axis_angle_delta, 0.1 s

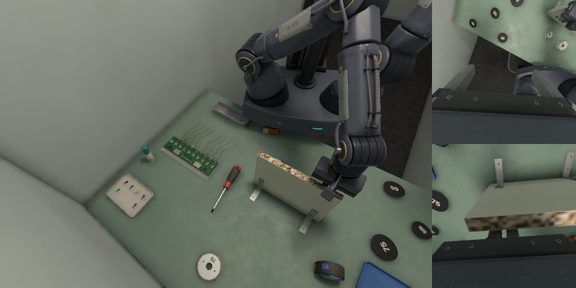R 440 71 142, -3 1 -100, -38 -92 0, 7. L 311 334 469, 0 0 -100, 0 -100 0, 110. Base. Camera 755 -134 770, -54 -20 -82, -24 97 -8

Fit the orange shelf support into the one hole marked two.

right position: 0.2 -0.1 0.2; rotation: -0.41 -0.82 -0.40 0.1; gripper: 0.5
left position: 0.0 0.0 0.0; rotation: 0.73 -0.69 -0.01 0.1
base: 0.0 0.0 0.0
